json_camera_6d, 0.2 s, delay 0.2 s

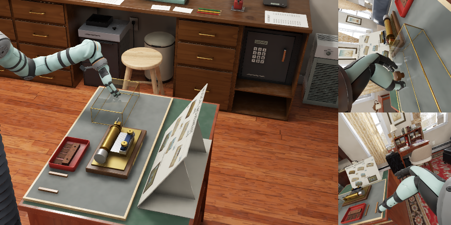R -561 164 1134, 49 -9 87, 80 45 -40, 81, tips 13 -10 103, 18 89 104, 3 90 105. L -227 -91 1808, 46 62 63, -30 -57 77, 40, tips 13 -14 104, 18 -66 106, 3 -66 105. Base. Camera 1894, 4 -81 -58
{"right": {"position": [-0.561, 0.164, 1.134], "rotation": [0.349, -0.890, -0.293, 0.800, 0.446, -0.401], "gripper": 0.081, "thumb": [0.013, -0.010, 0.103], "index": [0.018, 0.089, 0.104], "middle": [0.003, 0.090, 0.105]}, "left": {"position": [-0.227, -0.091, 1.808], "rotation": [-0.837, 0.542, 0.078, -0.295, -0.566, 0.770], "gripper": 0.040, "thumb": [0.013, -0.014, 0.104], "index": [0.018, -0.066, 0.106], "middle": [0.003, -0.066, 0.105]}, "base": [0.000, 0.000, 0.000]}

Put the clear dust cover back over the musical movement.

{"right": {"position": [-0.561, 0.164, 1.134], "rotation": [0.349, -0.890, -0.294, 0.800, 0.446, -0.400], "gripper": 0.081, "thumb": [0.013, -0.010, 0.103], "index": [0.018, 0.089, 0.104], "middle": [0.003, 0.090, 0.105]}, "left": {"position": [-0.227, -0.091, 1.808], "rotation": [-0.837, 0.542, 0.078, -0.295, -0.566, 0.770], "gripper": 0.029, "thumb": [0.013, -0.019, 0.104], "index": [0.018, -0.060, 0.106], "middle": [0.004, -0.061, 0.105]}, "base": [0.000, 0.000, 0.000]}
